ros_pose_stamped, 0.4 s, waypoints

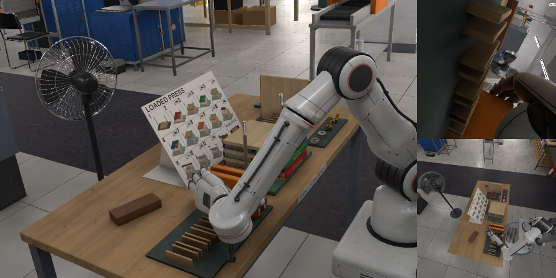R 488 168 67, 4 -95 -30, 100 4 1, 136, tips 22 -29 168, 30 162 169, 5 162 170, -18 162 165, -40 151 143. Base. Camera -135 1120 762, 53 -74 -41, -83 -56 -8
pose: {position: {x: 0.4881, y: 0.1680, z: 0.0672}, orientation: {x: 0.559, y: 0.581, z: -0.407, w: 0.428}}
gripper: {position: 0.1363}
thumb: {thumb_x: 0.0220, thumb_y: -0.0292, thumb_z: 0.1675}
index: {index_x: 0.0297, index_y: 0.1619, index_z: 0.1694}
middle: {middle_x: 0.0055, middle_y: 0.1617, middle_z: 0.1701}
ring: {ring_x: -0.0177, ring_y: 0.1622, ring_z: 0.1649}
little: {little_x: -0.0396, little_y: 0.1515, little_z: 0.1429}
base: {forward: 0.0000, left: 0.0000, turn_left: 0.000}

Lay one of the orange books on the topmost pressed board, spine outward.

pose: {position: {x: 0.4875, y: 0.1655, z: 0.1067}, orientation: {x: 0.559, y: 0.583, z: -0.408, w: 0.426}}
thumb: {thumb_x: 0.0204, thumb_y: 0.0030, thumb_z: 0.1748}
index: {index_x: 0.0296, index_y: 0.1391, index_z: 0.1769}
middle: {middle_x: 0.0057, middle_y: 0.1488, middle_z: 0.1733}
ring: {ring_x: -0.0179, ring_y: 0.1581, ring_z: 0.1667}
little: {little_x: -0.0395, little_y: 0.1521, little_z: 0.1427}
base: {forward: 0.0002, left: 0.0000, turn_left: 0.000}
